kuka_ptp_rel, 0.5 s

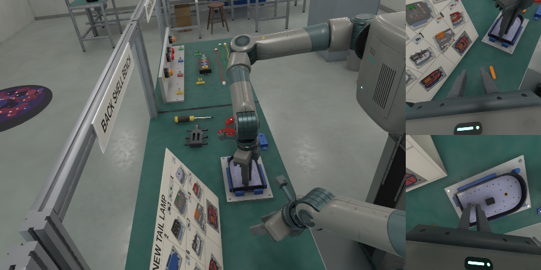R joints 87 10 -110 97 -96 70 119, 543 30 896, 0 0 -100, -50 -86 0, 16. L joints 105 69 -130 122 -102 29 3, 549 289 973, 36 -47 -81, -79 -61 0, 40. Torso joints 794. Base. Camera 671 804 1705, 2 -80 -60, -99 5 -10

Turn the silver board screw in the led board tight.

R: PTP_REL {A1 1.12, A2 -0.55, A3 -1.73, A4 -0.22, A5 0.96, A6 -1.57, A7 -59.92}
L: PTP_REL {A1 -0.11, A2 -0.04, A3 -0.02, A4 -0.05, A5 -0.12, A6 -0.09, A7 0.06}
SET_torso({t1 0.8})
